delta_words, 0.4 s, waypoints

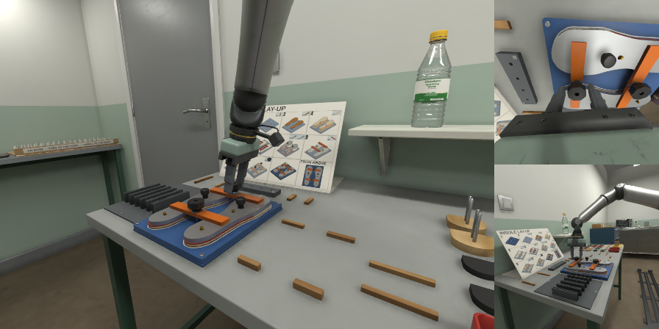R -38 175 551, -21 97 12, -48 0 -88, 44. Base. Camera 222, -1 22 98, 100 3 0

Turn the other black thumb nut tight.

R left 1 up 2 away 1 tipnear 7 tipright 12 B500500500
